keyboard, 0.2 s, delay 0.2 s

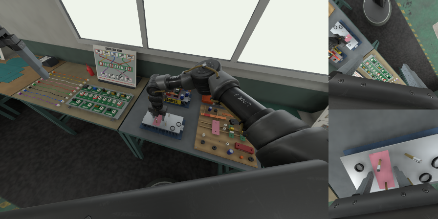R -39 640 426, 0 100 0, 95 0 -30, 57. L -366 170 227, 0 100 0, -94 0 -35, 110. Base. Camera 1532, 0 79 61, 100 0 0

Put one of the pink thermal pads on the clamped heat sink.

R> r5 x3
